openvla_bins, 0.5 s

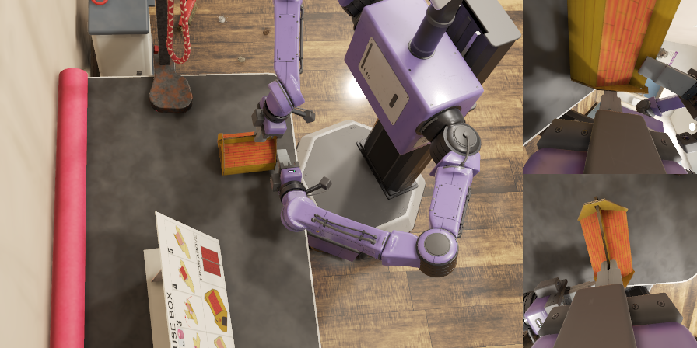R -3 -99 1737, -30 43 85, -17 -90 39, 3. L 53 -51 1771, -19 -72 67, 4 -69 -72, 0. Base. Camera 1654, 10 -41 -91

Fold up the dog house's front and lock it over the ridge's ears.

128 127 126 128 128 128 1 130 128 128 128 128 128 0 128 128 128
